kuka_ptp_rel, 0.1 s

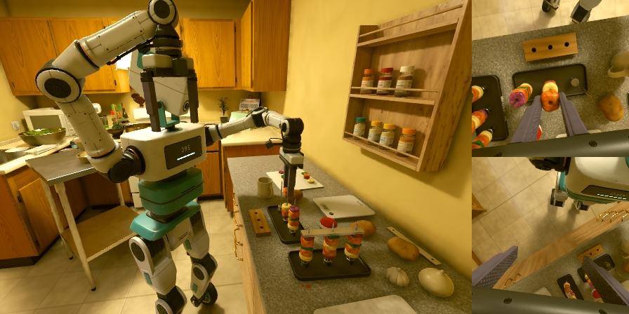R joints 169 24 -128 75 -26 115 -139, 323 -185 1383, 0 0 -100, 0 100 0, 128. L joints 112 26 -105 74 -70 91 -94, 539 156 1071, 0 0 -100, -64 77 0, 34. Torso joints 391. Base. Camera 779 -590 1487, -51 79 -33, 84 54 -2

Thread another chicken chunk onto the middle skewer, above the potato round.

R: PTP_REL {A1 0.05, A2 0.07, A3 -0.01, A4 0.13, A5 0.00, A6 -0.05, A7 0.03}
L: PTP_REL {A1 -0.65, A2 0.11, A3 -1.46, A4 0.78, A5 -0.17, A6 -2.01, A7 0.19}
L: GRIP(32.9)
